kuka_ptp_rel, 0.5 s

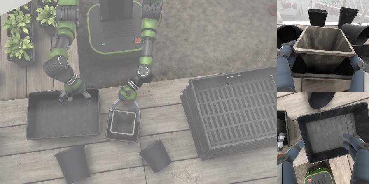R joints 8 67 50 34 -95 96, 844 -280 222, 31 -15 -94, -21 -97 9, 95, tips 0 -56 147, 12 57 148, -12 57 148. L joints -14 54 35 75 -44 21, 918 -66 128, 93 -27 -27, -27 -96 1, 117, tips 0 68 146, 12 -67 147, -12 -65 148. Torso joints 403. Camera 1303 -105 1480, -35 9 -93, 15 99 4

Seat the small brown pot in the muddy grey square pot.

R: PTP_REL {A1 -0.01, A2 -0.04, A3 0.13, A4 0.00, A5 -0.06, A6 0.05}
R: GRIP(104.0)
R: SET_thumb({thumb_x 0.0, thumb_y -5.3, thumb_z -0.9})
R: SET_index({index_x 0.0, index_y 3.3, index_z -0.9})
R: SET_middle({middle_x 0.0, middle_y 3.3, middle_z -0.9})
L: PTP_REL {A1 0.07, A2 -7.38, A3 15.73, A4 -7.72, A5 -2.83, A6 10.99}
L: GRIP(121.8)
L: SET_index({index_x 0.0, index_y 1.1, index_z 0.1})
